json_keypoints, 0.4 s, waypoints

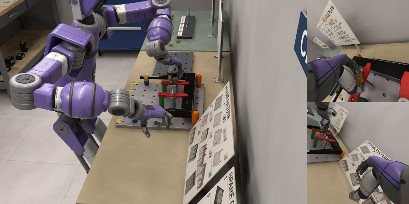R 392 -381 164, 14 10 -98, 80 57 17, 62, tips 15 8 124, 23 85 125, 6 85 126, -10 41 66. L 413 92 105, 0 0 -100, -61 -79 0, 35, tips 15 -21 125, 24 -72 125, 6 -71 125, -10 -41 66. Base. Camera 557 -1335 924, -15 82 -55, 99 14 -6
{"right": {"points": [375.3, -392.4, 282.1, 359.4, -403.8, 156.8, 425.2, -357.2, 171.0], "thumb": [14.9, 8.5, 124.4], "index": [23.3, 85.4, 125.5], "middle": [6.4, 85.3, 125.9], "ring": [-10.2, 40.6, 66.1]}, "left": {"points": [412.4, 92.4, 224.5, 395.9, 70.4, 104.5, 429.6, 114.0, 104.5], "thumb": [15.2, -21.4, 124.6], "index": [23.7, -71.6, 125.1], "middle": [6.1, -71.4, 125.2], "ring": [-9.9, -40.5, 65.6]}, "base": [0.0, 0.0, 0.000]}

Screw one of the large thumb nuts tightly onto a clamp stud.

{"right": {"points": [375.4, -391.9, 282.1, 359.7, -403.2, 156.8, 425.2, -356.8, 170.9], "thumb": [14.9, 8.3, 124.5], "index": [23.4, 85.2, 125.5], "middle": [6.4, 85.1, 125.8], "ring": [-10.2, 40.6, 66.2]}, "left": {"points": [412.7, 92.3, 224.1, 398.6, 74.7, 104.1, 426.3, 110.4, 104.1], "thumb": [15.2, -27.4, 124.6], "index": [23.7, -67.6, 125.1], "middle": [6.1, -66.4, 125.1], "ring": [-9.9, -40.5, 65.7]}, "base": [-0.2, 0.0, 0.000]}
